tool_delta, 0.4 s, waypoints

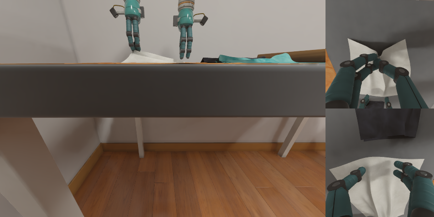R 87 -30 514, 1 100 -1, 0 -1 -100, 64, tips 0 -41 145, 12 40 147, -12 39 147. L -111 -57 517, 1 100 -1, 1 1 100, 0, tips 0 -6 141, 12 -13 144, -12 -5 145. Base. Head 0 23. Camera 1, 0 39 92, 100 0 0

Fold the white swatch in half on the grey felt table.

R499498500500500500501t500500500i500500500m500500500 L500500499500500500500t500488493i500508497m500513494 B500500500
